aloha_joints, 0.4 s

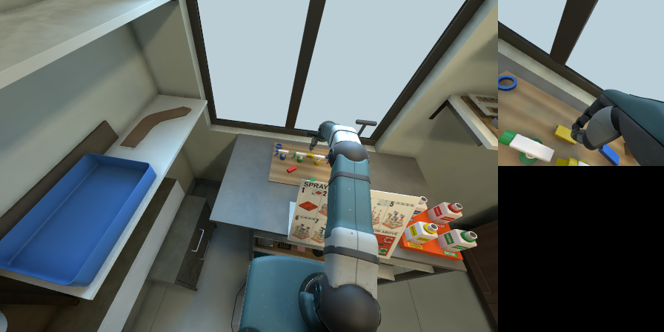R joints 4 72 50 28 10, 801 -29 79, -12 11 -99, 97 -21 -14, 0, tips 14 39 123, 19 50 125, 7 44 68. Torso joints 671. Base. Camera 14 187 855, 60 11 -79, 19 -98 0
[0.067, 1.265, 0.881, 0.483, 0.176, 0.00, 0.014, 0.039, 0.123, 0.019, 0.050, 0.125, 0.007, 0.044, 0.068, 0.671, 0.000, 0.000, 0.000]

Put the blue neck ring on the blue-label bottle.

[0.031, 1.227, 0.945, 0.397, 0.285, 0.00, 0.015, 0.042, 0.122, 0.018, 0.052, 0.125, 0.007, 0.044, 0.068, 0.671, 0.000, 0.000, 0.000]
